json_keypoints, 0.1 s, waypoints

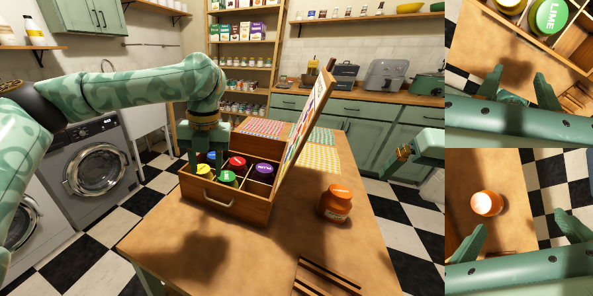R 608 -220 215, 35 0 -94, -2 -100 -1, 107. L 484 216 193, 1 1 -100, 30 -95 -1, 50. Base. Head 25 30. Camera 196 38 449, 79 37 -50, 42 -91 0
{"right": {"points": [566.6, -219.7, 327.5, 609.3, -156.4, 215.3, 607.0, -283.4, 214.6]}, "left": {"points": [482.6, 214.6, 313.2, 494.0, 182.3, 193.0, 473.0, 249.1, 193.5]}, "base": [0.0, 0.0, 0.000], "head": [0.435, 0.522]}

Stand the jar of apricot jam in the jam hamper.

{"right": {"points": [589.8, -177.6, 299.2, 632.2, -120.6, 186.9, 630.3, -234.6, 186.3]}, "left": {"points": [482.6, 215.7, 312.8, 493.6, 183.1, 192.6, 473.3, 250.0, 192.9]}, "base": [-0.1, -0.3, 0.001], "head": [0.428, 0.523]}
